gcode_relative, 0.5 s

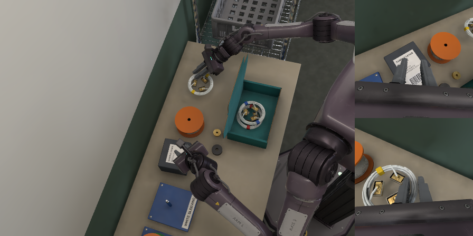R 662 1 65, 45 66 -60, 83 -57 0, 16. L 469 337 184, 67 -15 -73, -22 -98 0, 25. Base. Camera 82 573 1441, 34 -24 -91, -78 -61 -14

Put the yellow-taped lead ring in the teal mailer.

T1 G91 G1 X-1.2 Y-0.5 Z12.8 A0.0 B0.0 C0.0 S8.6
